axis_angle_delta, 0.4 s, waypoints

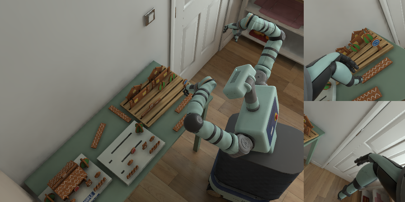R 378 -413 294, 0 0 -100, 87 -50 0, 81, tips 13 -10 103, 18 89 104, 3 90 105. L 481 -16 144, 0 1 -100, -99 13 0, 20, tips 12 -23 104, 18 -55 105, 3 -56 105. Base. Camera 223 1004 1647, 25 -50 -83, -92 -40 -4

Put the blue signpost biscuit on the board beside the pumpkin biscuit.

right position: 0.0 0.1 0.0
left position: 0.0 0.0 -0.8; rotation: -0.91 0.13 -0.38 0.4; gripper: 2.0; thumb: 0.0 0.0 0.0; index: 0.0 0.0 0.0; middle: 0.0 0.0 0.0
base: 0.0 0.0 0.0
